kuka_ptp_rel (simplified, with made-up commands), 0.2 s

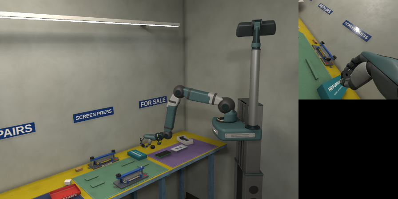R joints 20 69 100 -60 0, 670 -204 131, 52 -19 -83, 78 -28 56, 23, tips 15 26 124, 21 64 125, 4 64 125. Torso joints 873. Base. Camera 465 1653 871, 7 -98 -19, -100 -7 -4

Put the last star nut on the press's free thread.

PTP_REL {A1 -4.32, A2 -0.34, A3 1.50, A4 -1.22, A5 -0.08}
GRIP(8.3)
